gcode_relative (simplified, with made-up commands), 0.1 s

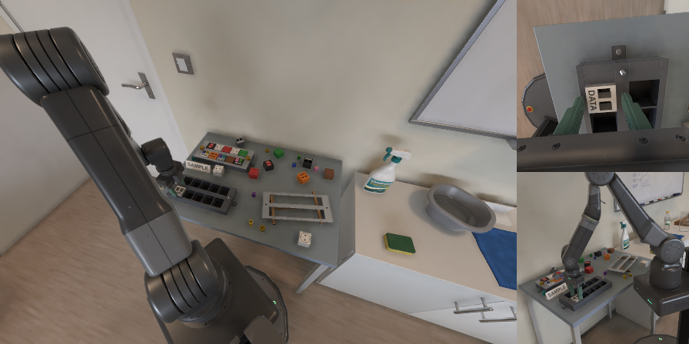R 477 -130 57, 0 0 -100, 49 -87 0, 52. Base. Head -43 50. Camera -112 -53 737, 47 -44 -76, -69 -73 0

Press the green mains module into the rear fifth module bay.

G91 G1 X-2.9 Y-10.8 Z6.2 A0.0 B0.0 C1.7 S51.8
